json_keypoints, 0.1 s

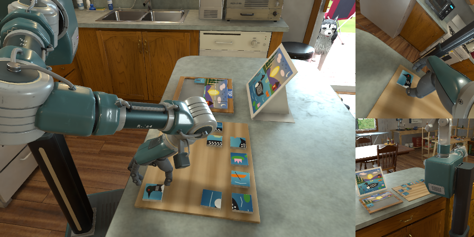R 294 -417 982, -1 1 -100, -94 33 1, 58, tips 15 10 124, 24 83 126, 7 83 125, -10 40 66, -21 39 59. Base. Camera 287 -835 1472, 15 80 -58, 98 -20 -2
{"arm": {"points": [295.6, -417.5, 1102.4, 331.2, -429.4, 982.0, 257.7, -403.8, 982.9], "thumb": [15.4, 10.3, 124.5], "index": [24.1, 83.4, 125.9], "middle": [6.7, 83.0, 125.5], "ring": [-9.7, 39.9, 65.7], "little": [-21.1, 38.8, 59.3]}, "base": [0.0, 0.0, 0.000]}

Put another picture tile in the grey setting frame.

{"arm": {"points": [294.1, -422.3, 1099.7, 329.3, -435.0, 979.2, 255.3, -410.6, 980.2], "thumb": [15.5, 10.0, 124.5], "index": [24.1, 83.9, 125.9], "middle": [6.6, 83.5, 125.5], "ring": [-9.7, 40.0, 65.8], "little": [-20.8, 38.8, 59.3]}, "base": [0.1, 0.0, 0.000]}
